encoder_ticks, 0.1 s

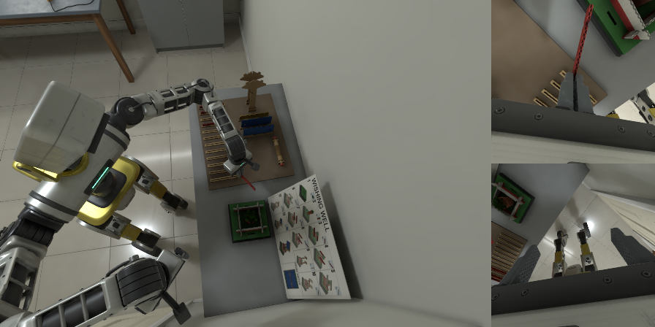R joints 132 28 -106 80 -56 101 -125, 450 -143 449, 0 0 -100, -10 -100 0, 110. L joints 51 61 -54 108 70 -87 18, 441 292 139, 14 -5 -99, -37 -93 0, 3. Torso joints 461. Base. Camera 584 -62 1123, -13 38 -92, 91 42 4
3546,2370,840,2958,1416,3201,630,110,2623,2742,1434,3277,2845,1053,2258,3,461,0,0,2048

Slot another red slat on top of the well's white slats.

3545,2370,840,2958,1416,3201,629,110,2680,2648,1418,3181,2840,1024,2135,0,461,0,0,2048
